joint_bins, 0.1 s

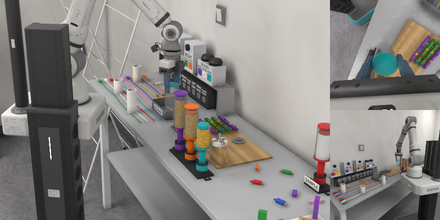R joints 91 13 122 0 44 25, 52 -413 226, 0 0 -100, 90 -44 0, 52. Torso joints 518. Base. Camera -1940 -693 919, 92 14 -36, 15 -99 0

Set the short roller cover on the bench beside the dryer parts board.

127 137 132 128 114 129 116 128 128 128 128
